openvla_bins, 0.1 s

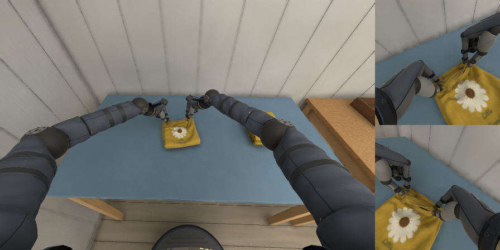R 0 -43 805, -31 76 57, -36 -65 67, 0, tips 14 38 126, 16 52 126, 6 45 63, -10 44 56, -22 42 51. L -113 -24 789, 36 68 64, -5 70 -72, 0, tips 17 -38 125, 17 -52 126, 6 -45 63, -10 -43 56, -22 -42 51. Base. Head 0 48. Camera 627, 0 -67 -74

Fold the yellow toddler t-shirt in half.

129 130 129 128 128 128 0 128 128 128 128 128 128 128 128 128 128 128 128 128 128 128 128 129 129 128 128 128 1 128 128 128 128 128 128 128 128 128 128 128 128 128 128 128 128 128 128 128 128
